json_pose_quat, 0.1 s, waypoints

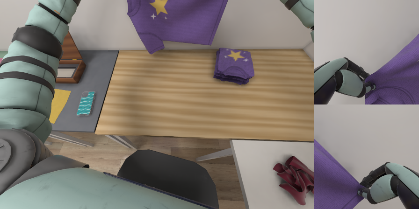R 761 -77 370, 50 0 -87, 87 0 50, 1, tips 15 35 103, 19 49 106, 8 48 106. L 761 311 368, 49 0 -87, -87 0 -49, 0, tips 17 -37 104, 18 -49 106, 3 -40 103. Base. Head 15 52. Camera 149 20 537, 45 16 -88, 25 -97 -4
{"right": {"position": [0.761, -0.077, 0.370], "rotation": [0.183, 0.684, 0.682, 0.183], "gripper": 0.001, "thumb": [0.015, 0.035, 0.103], "index": [0.019, 0.049, 0.106], "middle": [0.008, 0.048, 0.106]}, "left": {"position": [0.761, 0.311, 0.368], "rotation": [0.179, -0.684, 0.684, -0.180], "gripper": 0.000, "thumb": [0.017, -0.037, 0.104], "index": [0.018, -0.049, 0.106], "middle": [0.003, -0.040, 0.103]}, "base": [0.000, 0.000, 0.000], "head": [0.258, 0.914]}

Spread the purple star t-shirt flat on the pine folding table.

{"right": {"position": [0.763, -0.077, 0.372], "rotation": [0.185, 0.684, 0.682, 0.183], "gripper": 0.000, "thumb": [0.018, 0.067, 0.083], "index": [0.016, 0.023, 0.092], "middle": [0.004, 0.035, 0.098]}, "left": {"position": [0.763, 0.312, 0.371], "rotation": [0.184, -0.684, 0.681, -0.184], "thumb": [0.018, -0.070, 0.082], "index": [0.016, -0.021, 0.092], "middle": [0.004, -0.034, 0.099]}}
